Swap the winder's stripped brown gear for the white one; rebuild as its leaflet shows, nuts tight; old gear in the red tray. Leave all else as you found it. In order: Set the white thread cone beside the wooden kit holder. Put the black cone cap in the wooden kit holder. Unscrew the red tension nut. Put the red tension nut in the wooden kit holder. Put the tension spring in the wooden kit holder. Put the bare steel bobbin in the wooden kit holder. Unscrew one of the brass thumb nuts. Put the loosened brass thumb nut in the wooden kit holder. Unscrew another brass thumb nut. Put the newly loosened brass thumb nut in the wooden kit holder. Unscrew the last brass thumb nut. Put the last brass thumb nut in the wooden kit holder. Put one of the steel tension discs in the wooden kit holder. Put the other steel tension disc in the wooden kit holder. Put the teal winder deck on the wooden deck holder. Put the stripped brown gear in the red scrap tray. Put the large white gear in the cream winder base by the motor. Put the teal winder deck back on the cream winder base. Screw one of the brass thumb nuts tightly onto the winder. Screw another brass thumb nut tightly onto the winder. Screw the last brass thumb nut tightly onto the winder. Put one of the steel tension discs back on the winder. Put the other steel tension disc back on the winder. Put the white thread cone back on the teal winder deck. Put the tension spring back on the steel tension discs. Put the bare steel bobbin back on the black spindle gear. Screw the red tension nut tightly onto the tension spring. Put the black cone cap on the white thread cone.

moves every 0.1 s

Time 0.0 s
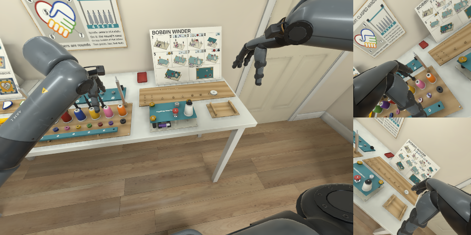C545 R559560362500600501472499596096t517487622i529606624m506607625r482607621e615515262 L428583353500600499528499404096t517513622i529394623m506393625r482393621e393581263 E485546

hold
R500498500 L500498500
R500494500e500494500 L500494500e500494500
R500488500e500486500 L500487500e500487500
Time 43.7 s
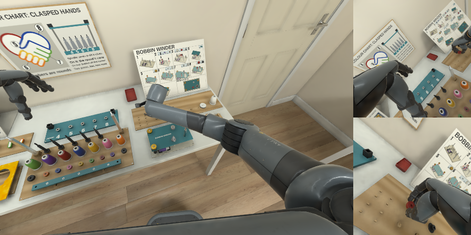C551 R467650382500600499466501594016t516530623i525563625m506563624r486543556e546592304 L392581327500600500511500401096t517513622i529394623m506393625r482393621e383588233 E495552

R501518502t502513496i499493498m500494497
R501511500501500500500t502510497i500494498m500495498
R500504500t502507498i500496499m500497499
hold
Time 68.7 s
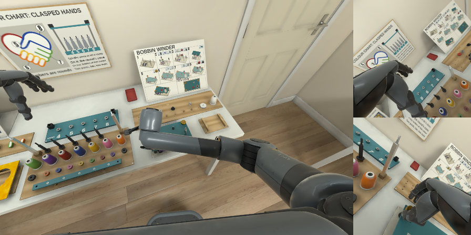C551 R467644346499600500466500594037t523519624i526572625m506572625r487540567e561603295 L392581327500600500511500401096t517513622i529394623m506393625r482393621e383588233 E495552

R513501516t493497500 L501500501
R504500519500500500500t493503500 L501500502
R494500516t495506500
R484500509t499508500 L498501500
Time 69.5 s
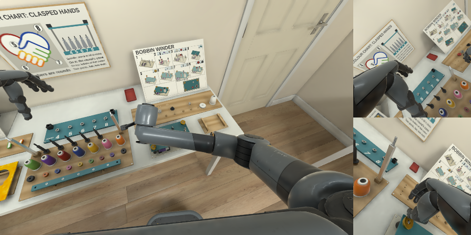C551 R461644349499600500466500594023t516532622i526572625m506572625r487540567e557601296 L391581327500600499511499401096t517513622i529394623m506393625r482393621e383588232 E495552

R505502482t506491501
R515502489t502488502
R520501499t499488502 L503498501
R519501509t496489501 L503499501
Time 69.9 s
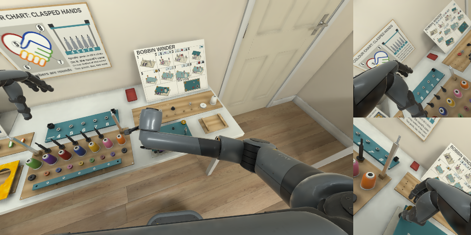C551 R466644346499600500466500594037t523518624i526572625m506572625r487540567e561603295 L391580328500600500511500401096t517513622i529394623m506393625r482393621e383588233 E495552

R513501516t494494500e509495505 L502500502
R504501518t494501499e500493507
R494500516t495506500
R485499509t498510500
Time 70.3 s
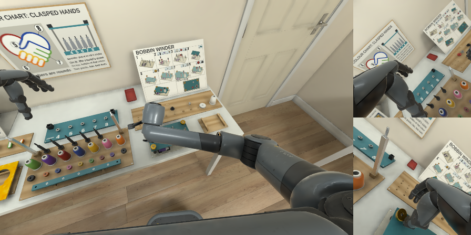C551 R467645352500600500466500594045t512510624i526572625m506572625r487540567e561601297 L392580328500600500511500401096t517513622i529394623m506393625r482393621e383588233 E495552

R481499501t501513500 L499501499
R481499492t506514500
R485500484t510509500 L497500498
R491500479t512505500
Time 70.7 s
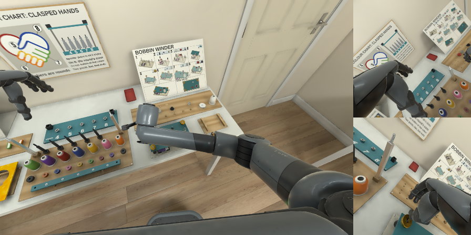C551 R462644349499600500465500594021t512534621i526572625m506572625r487540567e557601296 L391581327500600499511499401096t517513622i529394623m506393625r482393621e383588232 E495552

R500500480t511495502
R513502487t507488503
R519501497t502485503 L503499500
R520502508t499484502
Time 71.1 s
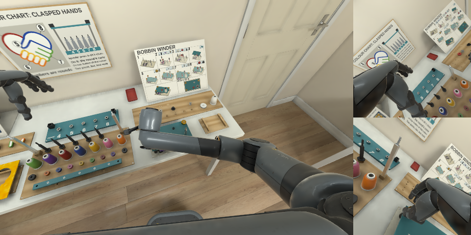C551 R466644346499600500466500594032t527524624i526572625m506572625r487540567e561603295 L392581327500600500511500401096t517513622i529394623m506393625r482393621e383588233 E495552

R516502516t496488501e509495504 L503500503
R507501520t495496500e502493507 L502500503
R496501517t495504500
R486500511t494512500 L499501501
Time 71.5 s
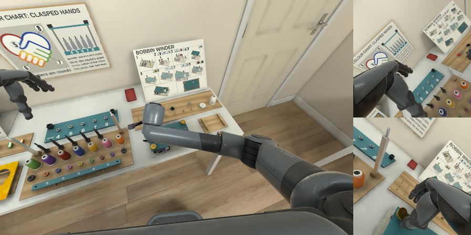C551 R467645352500600499466500594051t517504624i526572625m506572625r487540567e561601297 L392580328500600500511500401096t517513622i529394623m506393625r482393621e382588233 E495552

R481499503t496517500 L497501500
R480499494t502522499 L497501500
R483499488t509525499 L497501499
R489499484t515526499
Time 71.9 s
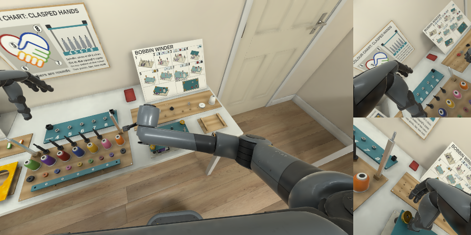C551 R463645349500600500465500594046t502509622i526572625m506572625r487540567e557601297 L391580327500600500511500401096t517513622i529394623m506393625r482393621e382588233 E495552

R495498484t517527499 L496501499
R503498491t519527498
R511499502t514525496
R516500512 L501501503
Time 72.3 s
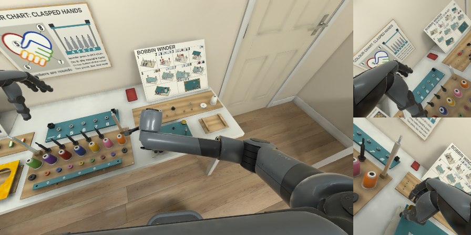C551 R466645346499600500465500594031t525525623i526572625m506572625r487540567e562603295 L391580327500600500511500401096t517513622i529394623m506393625r482393621e384588233 E495552

R513499518 L504500504
R508499523t499514497e501492508 L504500504
R501500523t494516497
R494500520t491521496
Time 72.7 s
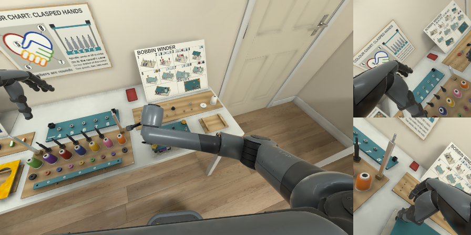C551 R466644351499600500466500594035t533520624i526572625m506572625r487540567e562601298 L392580328500600500511500401096t517513622i529394623m506393625r482393621e383588234 E495552

R491501513501501499500t488523496
R492501500t488512497
R493499487t492491502
R496498482t495485503 L499499496
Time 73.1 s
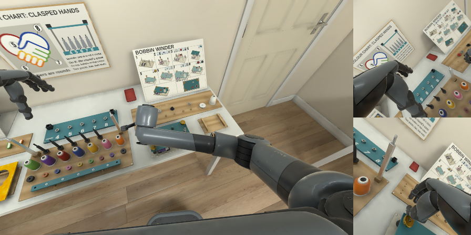C551 R462644349499600500466500594019t519536621i526572625m506572625r487540567e557601297 L392580328500600499511499401096t517513622i529394623m506393625r482393621e383588233 E495552

R504499485t497485503
R513502490t498483503 L499500499
R517502493t495482503
R516501491t493482502
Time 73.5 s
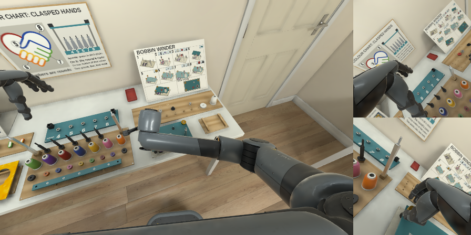C551 R466644345500600500466500594035t519520624i526572625m506572625r487540567e561603295 L392581327500600500511500401096t517513622i529394623m506393625r482393621e384588233 E495552

R511499492t493489500
R503499495t499500500
Rt501506500
R499500500
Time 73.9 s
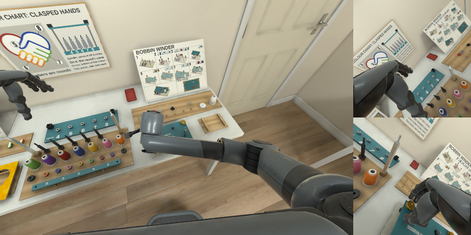C551 R467644343499600500466500594037t516518624i526572625m506572625r487540567e564604294 L392581327500600500511500401096t517513622i529394623m506393625r482393621e383588233 E495552

hold
hold
R499501506
R497502512 L500500500
